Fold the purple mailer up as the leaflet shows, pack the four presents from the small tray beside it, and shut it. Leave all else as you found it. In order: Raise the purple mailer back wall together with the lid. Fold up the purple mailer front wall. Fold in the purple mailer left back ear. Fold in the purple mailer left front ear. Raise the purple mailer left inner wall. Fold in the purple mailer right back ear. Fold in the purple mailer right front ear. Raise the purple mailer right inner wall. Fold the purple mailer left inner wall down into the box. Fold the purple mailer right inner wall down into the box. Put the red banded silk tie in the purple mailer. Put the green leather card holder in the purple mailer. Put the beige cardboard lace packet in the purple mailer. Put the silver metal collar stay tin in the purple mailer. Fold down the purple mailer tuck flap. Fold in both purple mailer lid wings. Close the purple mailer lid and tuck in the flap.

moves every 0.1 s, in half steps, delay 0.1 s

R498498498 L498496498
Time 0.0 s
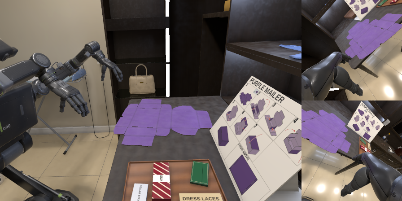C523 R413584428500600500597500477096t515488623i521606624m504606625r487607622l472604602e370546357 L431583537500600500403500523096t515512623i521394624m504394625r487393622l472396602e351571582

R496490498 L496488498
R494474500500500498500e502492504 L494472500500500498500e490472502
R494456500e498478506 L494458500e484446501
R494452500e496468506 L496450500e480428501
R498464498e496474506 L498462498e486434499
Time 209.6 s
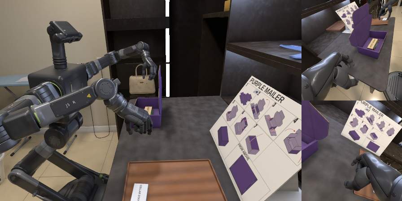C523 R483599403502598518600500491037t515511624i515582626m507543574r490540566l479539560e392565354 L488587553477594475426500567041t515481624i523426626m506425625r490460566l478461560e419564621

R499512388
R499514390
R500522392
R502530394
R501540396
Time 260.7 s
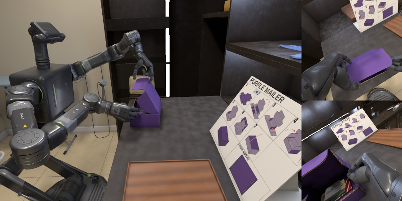C523 R478600454565543563569500428000t516538625i517549625m506544567r490542559l479540554e401588371 L484572493472593477404474509046t515494625i515411625m506457574r490459566l479461559e437546573

Rt499504499i500501500m500500504r500499503l500500503
Rm500500504r500499504l500499503
Rm500500504r500499503l500499503
Rr500499503 Li501502500
Rm500500502l500500502
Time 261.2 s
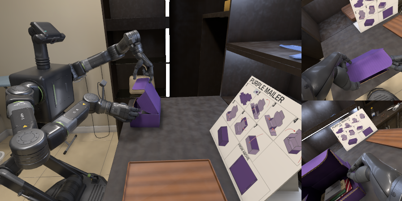C523 R478600454565542563569500428000t515538625i517550625m506544572r491541564l479539558e401588371 L484572493473593476404474509045t515494625i515411626m506457574r490459566l479461559e437546573

Rt500503499i500501500
Rm500500501 L498498501
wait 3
Rt499504499
Li499501499
hold
Rt500503499
hold
hold
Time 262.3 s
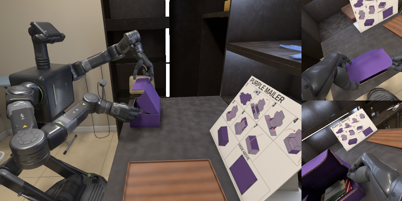C523 R478600454565542563569500428000t515538625i517550625m506544574r491540565l478539559e401588371 L484572493472593476404474509045t515494625i514412625m506457574r490459566l479461559e437546573

hold
Rt499504499 Li500500501
hold
hold
Rt500503499 Li501501500
Li501501500
hold
hold
hold
Rt499504499
hold
hold
hold
Rt500503499
hold
hold
hold
Rt500504499
Li499500500
Rl500500499
Rm500500499
hold
hold
hold
Rt499503499 Li501500500
hold
hold
Rt500503499 Li500501500
hold
hold
Rt500504499
Rr499501499
hold
Rl501500500
hold
hold
hold
hold
Rt499503499
hold
hold
Rt500503499
hold
hold
Rt500504499
hold
Rm500500499
hold
Rt500503499
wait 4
Rl500500499
hold
Li500501501
hold
hold
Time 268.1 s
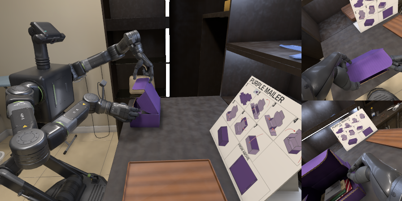C523 R478600454565542563569500428000t515538625i517550625m506544572r490541564l479539558e401588371 L484572493472593476404474509045t515494625i515412626m506457574r490459566l479461559e437546573

hold
Li500502500
hold
Li500501499
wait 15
Ri501501500
Li500501501
hold
hold
R498498501494486502500
R496496499487472506500t499500499i499505501 Li500501500
R495494495483466507500t499492500i498516503m500500501r500500501l500500501
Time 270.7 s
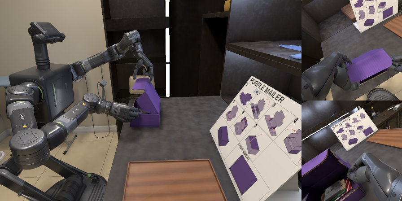C523 R478600455563544564571500430000t515538625i518550625m506544572r490541564l479539558e400587370 L484572493472593476404474509045t515494625i515412626m506457574r490459566l479461559e437546573

R493494498484466508500t499486499i498519501m500500502l500500502
R493496498486466508500i498518501r500500502
R496496499486464508500t500493500i498512499e477462483 Li500501499
R496496499483464507500i499504498
R494494500483466507500i499500499
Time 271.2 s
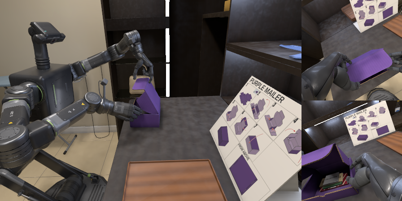C523 R476600454539556573589497455017t514525624i516569627m506544574r490541566l478539560e393580364 L484572493472593476404474509045t515494625i515412626m506457574r490459566l479461559e437546573

R494496500486466508500t501501500
R496496499486466508500
R496496501485466506500
R495498505485470506500t500501500
R496504509491480504500
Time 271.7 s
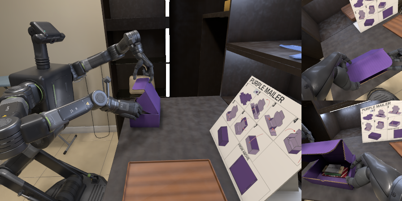C523 R474600453513568572599499483017t515525624i515569626m506544574r490541566l478539560e391572363 L484572493472593477404474509045t515494625i515412625m506457574r490459566l479461559e437546573

R497510511 Li500501501
R496516509
R497516505 L497500503
R497514503 L494506502499500498500
L492514502501500496500
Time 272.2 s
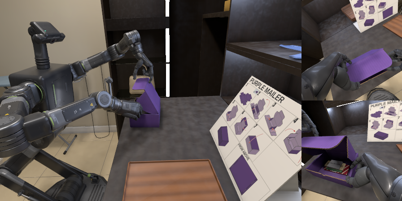C523 R474602455506570571600499492016t516526624i515569626m506544574r490541566l478539560e393572364 L484572493473593476404474509045t515494625i515412626m506457574r490459566l479461559e437546573

L492520502500500494500
Ri499499499 L490522503500500494500e496506516
Ri499498499e502496501 L488524501498498494500e496504516
Rt499505499i500495499m500500499r500500499l501500499 L488522501498500494500
Rt499510498i501490498m500500497r500500497l501500497 L488524501499500496500t500496500i500507501
